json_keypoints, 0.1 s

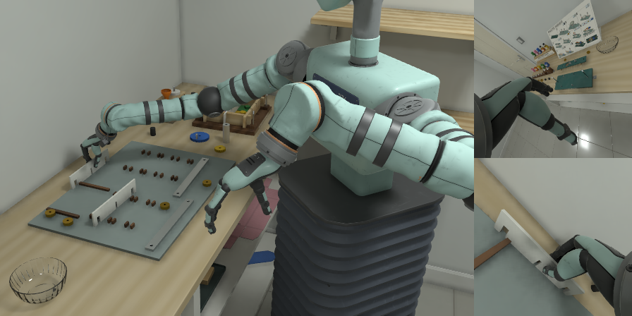R 588 -543 38, 0 0 -100, 70 -71 0, 0, tips 13 32 104, 18 44 105, 4 45 105. L 485 315 361, 0 0 -100, -100 0 0, 81, tips 13 10 103, 18 -89 104, 3 -90 105. Base. Camera 773 913 828, -37 -79 -48, -91 42 2
{"right": {"points": [588.3, -542.5, 157.5, 581.4, -535.7, 37.5, 595.5, -550.1, 37.6], "thumb": [12.8, 31.9, 103.9], "index": [17.5, 44.3, 105.2], "middle": [3.9, 44.9, 104.9]}, "left": {"points": [484.7, 315.3, 481.1, 434.3, 315.1, 361.1, 534.9, 315.2, 361.0], "thumb": [12.7, 10.3, 103.3], "index": [17.8, -89.0, 104.3], "middle": [3.4, -89.5, 105.3]}, "base": [0.0, 0.0, 0.000]}

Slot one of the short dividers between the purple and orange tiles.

{"right": {"points": [588.1, -542.4, 157.8, 581.3, -535.7, 37.8, 595.3, -550.0, 37.9], "thumb": [14.6, 46.9, 98.1], "index": [16.8, 34.1, 101.0], "middle": [4.3, 38.9, 101.9]}, "left": {"points": [484.4, 315.6, 481.2, 433.9, 315.3, 361.3, 534.5, 315.4, 361.1]}}
